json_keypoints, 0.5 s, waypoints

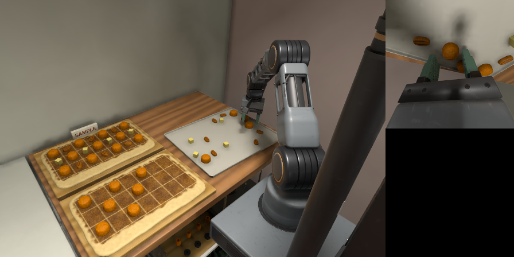R 447 -326 47, -1 0 -100, 87 50 0, 50. Base. Camera -134 545 670, 62 -55 -56, -66 -75 1
{"arm": {"points": [448.2, -326.5, 167.3, 416.9, -343.8, 47.5, 478.0, -308.7, 47.1]}, "base": [0.0, 0.0, 0.000]}

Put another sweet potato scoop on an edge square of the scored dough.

{"arm": {"points": [449.2, -323.8, 140.6, 426.3, -336.6, 20.8, 470.8, -311.0, 20.5]}}
